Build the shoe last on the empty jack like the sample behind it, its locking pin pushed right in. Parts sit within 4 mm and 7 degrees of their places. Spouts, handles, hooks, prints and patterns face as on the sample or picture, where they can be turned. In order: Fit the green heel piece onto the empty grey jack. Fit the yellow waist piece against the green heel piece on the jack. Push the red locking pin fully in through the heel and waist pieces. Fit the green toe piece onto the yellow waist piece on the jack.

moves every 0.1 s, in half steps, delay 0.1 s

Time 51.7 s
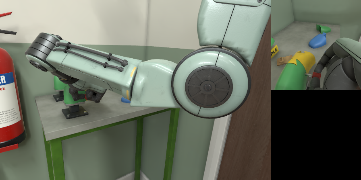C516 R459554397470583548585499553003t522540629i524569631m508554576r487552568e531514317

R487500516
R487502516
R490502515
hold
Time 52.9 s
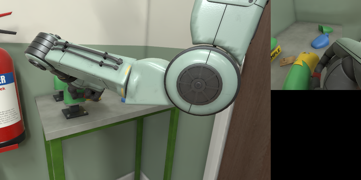C516 R458554400470583548585499553003t522540629i524569631m508554576r487552568e529514318

hold
R493504509
hold
hold
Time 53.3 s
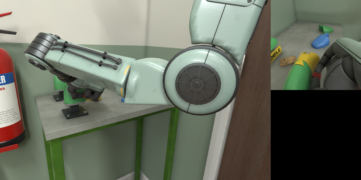C516 R458554400470582548585499553003t522540629i524569631m508554576r487552568e529514318

R497504506t504515493i503486492
R500504502t501505498i501495498
Rt500499500i500501500
R500502500
R503496494t500499500
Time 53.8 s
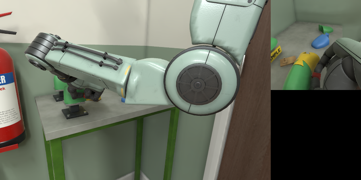C516 R458554400470582548585500553005t522539629i524570631m508554576r487552568e529514318

R510488489t500499500i500501500
R516478486500498500500t500497500i499503500
R526472488500496500500t500494500i499508500m500499504r500499503
R546474505498492500500t500491500i499510499m500500507r500499506
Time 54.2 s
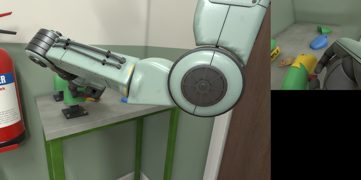C516 R461549397469583547584500555010t522535629i524574631m508554577r487552568e533515316

R567480526498488500500t500492501i499509499m500500507r500499506
R578488546498486500500t500496500m500500507r500499506
R583494557500484498500t500500499m500499506r500498505
R581496557500484498500t500501499m500499505r500498505
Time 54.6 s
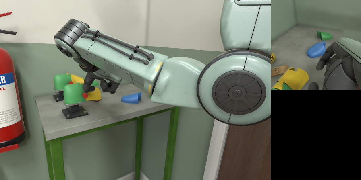C516 R475547404466584543578501562021t522528629i523583630m508554585r487550575e545515310

R577498554500486498500t500501500m500499503
R573498553500486498500
R571498553500486498500
R569498551500488498500
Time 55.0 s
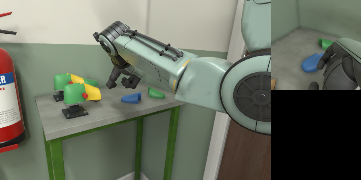C516 R494546417461585536569501572019t522529629i523583630m508552589r487548579e548514304

R569498551500488498500
R569498553500486498500
R569498553500486498500
R571498553500486498500
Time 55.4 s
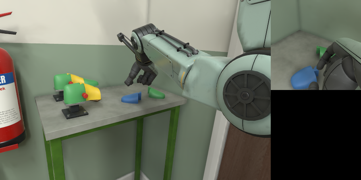C516 R509545429458585531560501580019t522530629i523583630m508552589r487548579e544515304

R575498556500486498500
R578496558500486498500
R582498561501486496500
R582498561499484496500
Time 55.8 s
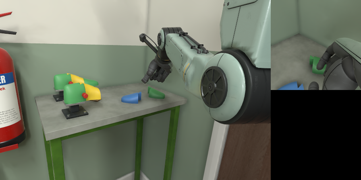C516 R526545441456586526551500586019t522530629i523583630m508552589r487548579e541515314

R573498553498486498500
R562498544500488498500
R548498533501492496500
R535496525500494498500
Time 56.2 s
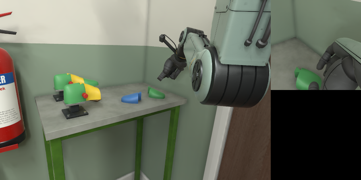C516 R540545451454587521542500591019t522530629i523583630m508552589r487548579e544514327

R518498513
hold
R498500500500500498500
hold
